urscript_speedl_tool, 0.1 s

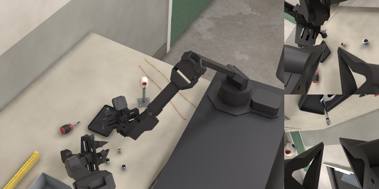R -121 1400 1277, -41 30 86, -90 2 -44, 36. L -139 1405 1089, 49 42 76, 13 83 -54, 27. Camera 2268, 0 72 70, 100 0 0

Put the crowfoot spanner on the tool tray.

halt
